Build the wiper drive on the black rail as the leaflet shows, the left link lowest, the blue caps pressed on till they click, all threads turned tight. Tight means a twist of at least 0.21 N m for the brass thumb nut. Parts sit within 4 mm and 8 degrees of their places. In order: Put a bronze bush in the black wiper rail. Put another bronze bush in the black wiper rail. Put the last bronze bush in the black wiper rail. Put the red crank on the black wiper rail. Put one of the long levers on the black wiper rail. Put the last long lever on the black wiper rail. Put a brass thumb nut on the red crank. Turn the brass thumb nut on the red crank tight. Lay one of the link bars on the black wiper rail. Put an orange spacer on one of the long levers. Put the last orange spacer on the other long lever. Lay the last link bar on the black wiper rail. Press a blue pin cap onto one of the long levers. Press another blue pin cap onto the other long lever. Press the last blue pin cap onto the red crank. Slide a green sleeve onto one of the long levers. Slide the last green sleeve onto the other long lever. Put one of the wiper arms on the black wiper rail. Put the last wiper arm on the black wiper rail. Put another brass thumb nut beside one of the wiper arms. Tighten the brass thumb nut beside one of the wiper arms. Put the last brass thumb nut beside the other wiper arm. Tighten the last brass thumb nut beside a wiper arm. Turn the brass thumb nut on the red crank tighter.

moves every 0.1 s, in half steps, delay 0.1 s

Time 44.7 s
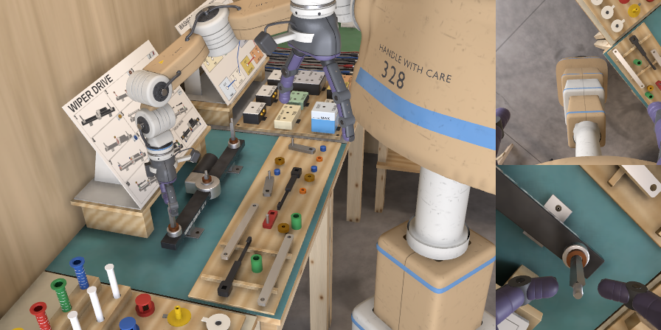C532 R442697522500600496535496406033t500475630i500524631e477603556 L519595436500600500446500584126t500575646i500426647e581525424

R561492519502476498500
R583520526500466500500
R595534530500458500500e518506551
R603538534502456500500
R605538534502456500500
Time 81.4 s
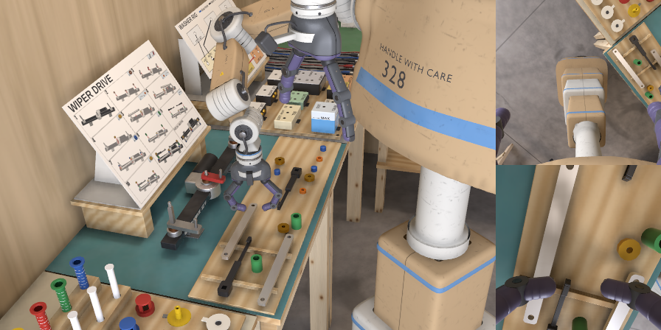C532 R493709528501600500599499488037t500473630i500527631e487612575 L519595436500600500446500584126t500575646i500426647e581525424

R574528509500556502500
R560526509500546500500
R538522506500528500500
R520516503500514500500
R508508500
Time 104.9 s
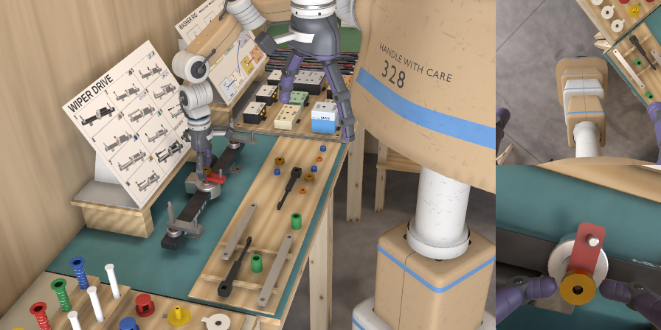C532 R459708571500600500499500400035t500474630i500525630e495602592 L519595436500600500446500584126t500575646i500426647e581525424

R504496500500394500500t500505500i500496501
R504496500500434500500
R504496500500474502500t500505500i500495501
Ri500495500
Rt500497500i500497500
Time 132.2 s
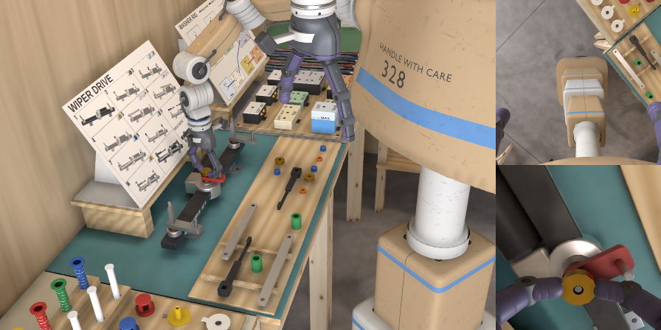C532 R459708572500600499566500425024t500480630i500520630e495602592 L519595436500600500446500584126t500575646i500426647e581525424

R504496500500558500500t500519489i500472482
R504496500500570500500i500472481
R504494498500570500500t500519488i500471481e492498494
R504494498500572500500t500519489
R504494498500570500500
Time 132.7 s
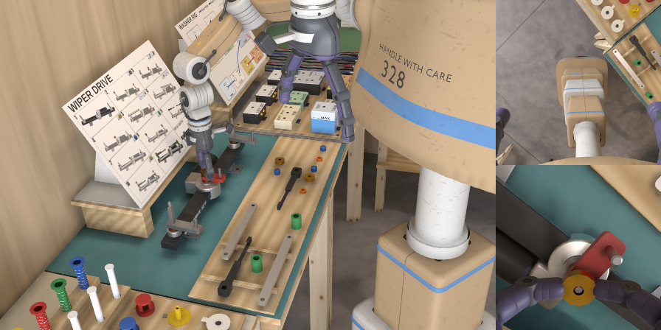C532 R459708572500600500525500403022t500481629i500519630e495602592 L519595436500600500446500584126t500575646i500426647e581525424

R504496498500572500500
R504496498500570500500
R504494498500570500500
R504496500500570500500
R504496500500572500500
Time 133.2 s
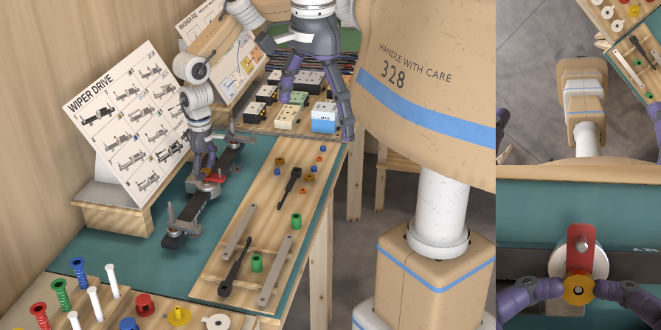C532 R459708572500600500461500408022t500481629i500519630e495602592 L519595436500600500446500584126t500575646i500426647e581525424

R504494500500572500500
R504494500500572500500
R504496500500574502500
R504496500500570502500
R502494502500566500500
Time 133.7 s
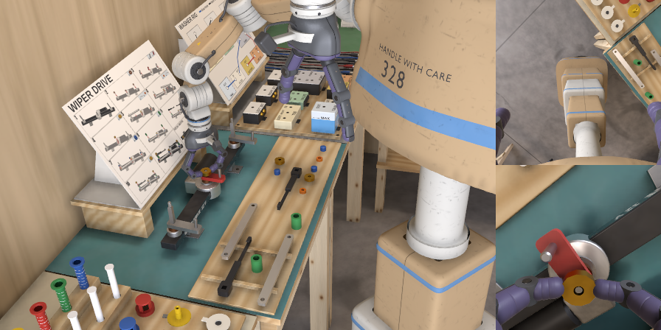C532 R459709571500600500413500451022t500480630i500519630e495603592 L519595436500600500446500584126t500575646i500426647e581525424

R500494508502544500500
R502496510
hold
hold
Rt500514492i500477488
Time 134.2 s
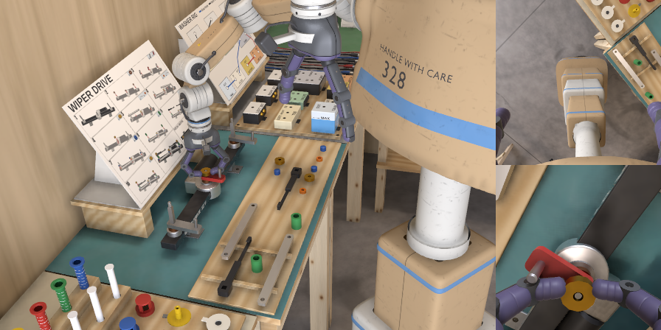C532 R459708570500600500402500480020t500482629i500518630e495604592 L519595436500600500446500584126t500575646i500426647e581525424

Rt500505498i500491497
Rt500499500i500500501
R502496510t500497500i500502500
Rt500496499i500503499
Rt500493500i500506499
Rt500494500i500506499
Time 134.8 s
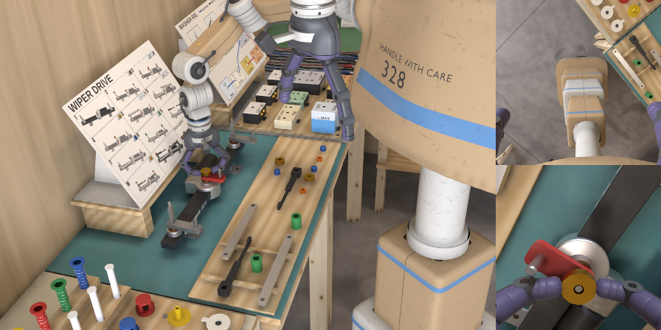C532 R459708572500600501402500481027t500478630i500522631e496604592 L519595437500600500446500584126t500575646i500426647e581525424

Rt500497501i500504500
Ri500501500
hold
L504498500
hold
hold
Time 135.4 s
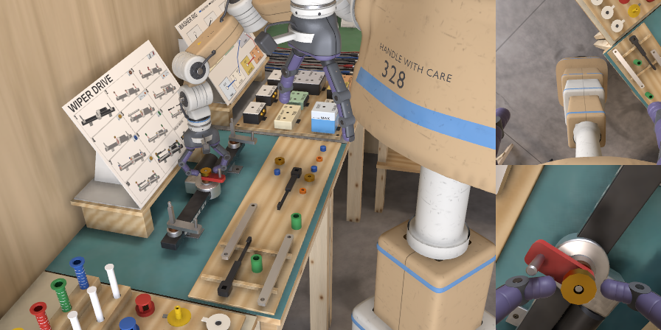C532 R459708572500600501402500480037t500473630i500526630e496604592 L519595436500600500446500584126t500575646i500426647e581525424

R504484498
R504470498
R506454496500494500500
R509448488500482500500
R513460475500460500500
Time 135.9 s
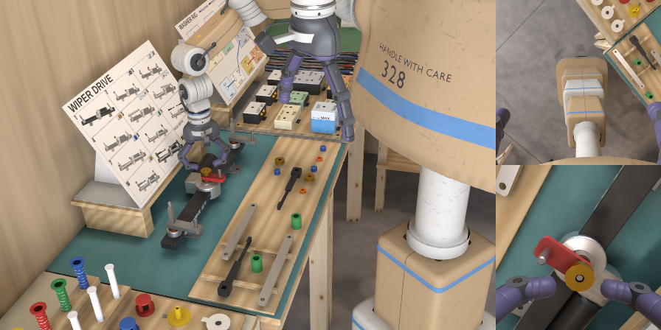C532 R459702571500600501403500477037t500473630i500526630e496601594 L519595436500600500446500584126t500575646i500426647e581525424

R520478463500436500500
R524492453500420500500
R528498449500414498500
R528500447500412498500
R526506447500410500500
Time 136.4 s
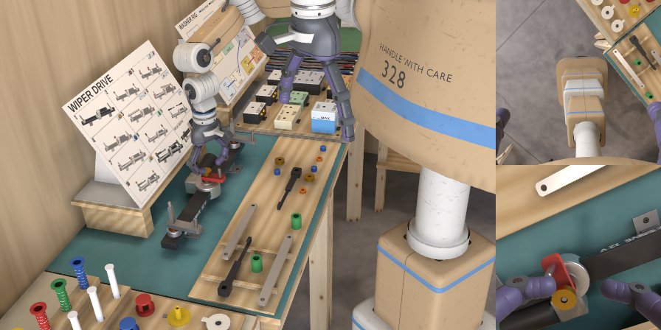C532 R464698560500600501436500423037t500473630i500526630e496599594 L519595436500600500446500584126t500575646i500426647e581525424

R528514447500410500500
R528520447500410500500t500504500i500496501
R526526449500414500500t500506498i500493498e483522469
R526530449500414500500t500504499i500496500
R526532451500414500500t500506497i500490496
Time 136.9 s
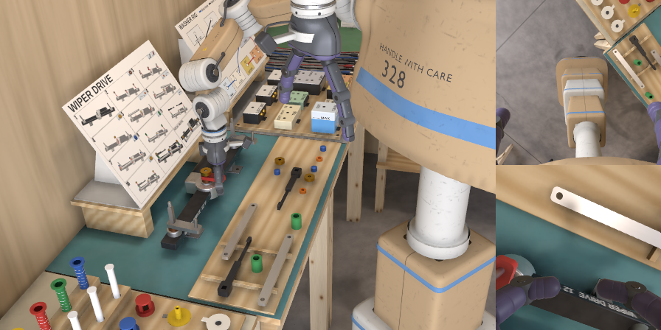C532 R471704546500600500513500401028t500477629i500522630e492605588 L519595436500600500446500584126t500575646i500426647e581525424

R526534451500416500500t500500501i500501501
R528534451500414500500t500503499i500492497
R526532451500416500500t500497502i500504502
R524530455500424500500
R522524461500434500500
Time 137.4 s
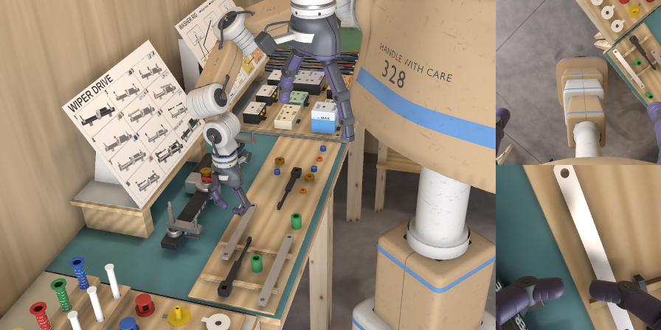C532 R477714533500600500579500439022t500479629i500518629e489613578 L519595436500600500446500584126t500575646i500426647e581525424

R515516475500454502500
R511508484498472502500
R506502492
R504498498500496500500
hold
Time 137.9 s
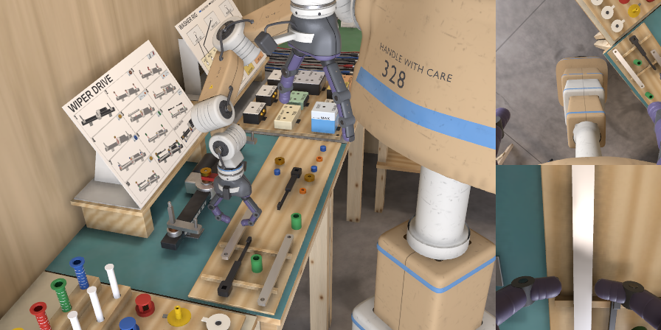C532 R479718528500600499594500465028t500477630i500521630e488617572 L519595436500600500446500584126t500575646i500426647e581525424

hold
R506506500500498500500
R510518502500496500500
R510532502500494500500
R508538502
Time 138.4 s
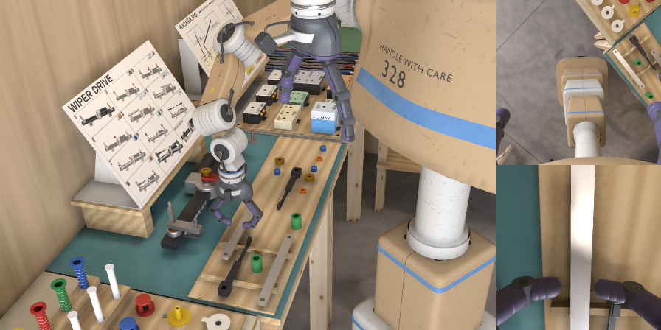C532 R480721529500600500595500468028t500477630i500522630e488618572 L519595436500600500446500584126t500575646i500426647e581525424

R506530500500498502500
R504518500
R502506498
hold
R504498500
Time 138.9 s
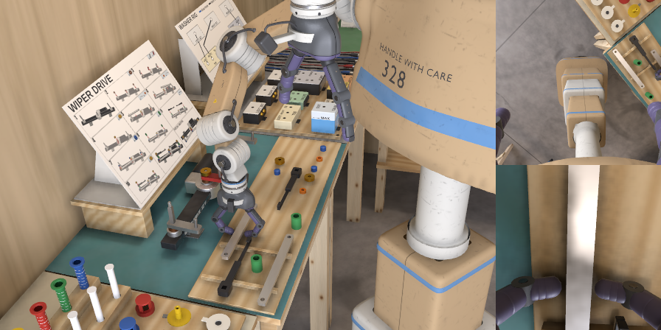C532 R480727529500600500595500469028t500477630i500522630e490622570 L519595436500600500446500584126t500575646i500426647e581525424

Rt500507500i500495500
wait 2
Rt500498500i500495500
Rt500501498i500494497
Rt500509494i500484491
Rt500517489i500476483
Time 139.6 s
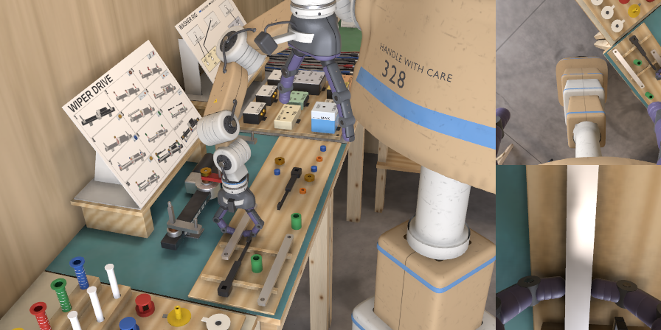C532 R481727529500600500595500469018t500482630i500516630e490622570 L519595436500600500446500584126t500575646i500426647e581525424

Rt500518488i500475482
Rt500519489i500474482
hold
hold
Ri500473482
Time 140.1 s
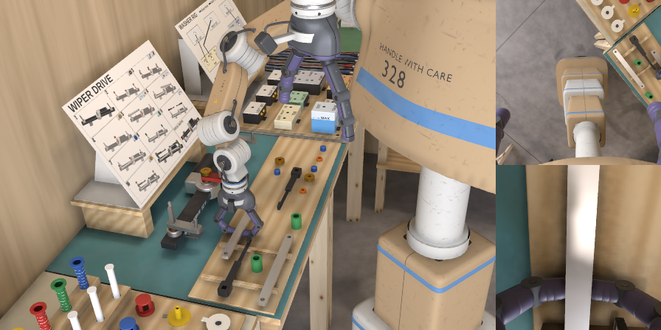C532 R480727529500600500595500469013t500485629i500515629e490622570 L519595436500600500446500584126t500575646i500426647e581525424

hold
R502490500
R502478500
R498460504
R492440510500498500500
R477422521500494500500
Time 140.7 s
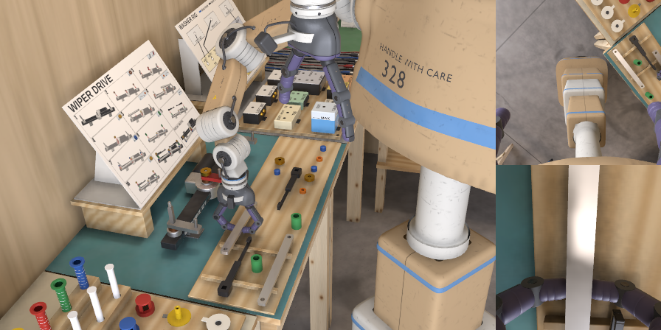C532 R480723529500600500595500469013t500485629i500515629e489620572 L519595436500600500446500584126t500575646i500426647e581525424

R464414537500492500500
R458412542500492498500
R462424538500492498500
R471442529500494500500
R481460519502496500500
